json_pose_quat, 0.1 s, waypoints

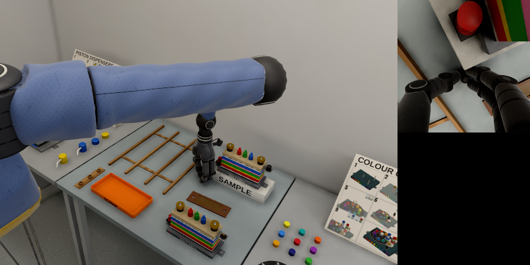R 790 -257 23, -3 -5 -100, -49 -87 6, 10, tips 0 -17 176, 15 12 178, -15 18 178. Base. Camera -131 -750 948, 72 41 -56, 54 -84 7
{"arm": {"position": [0.790, -0.257, 0.023], "rotation": [0.028, 0.967, -0.253, -0.009], "gripper": 0.010, "thumb": [0.000, -0.017, 0.176], "index": [0.015, 0.012, 0.178], "middle": [-0.015, 0.018, 0.178]}, "base": [0.000, 0.000, 0.000]}

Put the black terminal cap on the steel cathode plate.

{"arm": {"position": [0.790, -0.256, 0.022], "rotation": [0.029, 0.967, -0.253, -0.009], "gripper": 0.009, "thumb": [0.000, -0.018, 0.176], "index": [0.015, 0.008, 0.178]}}
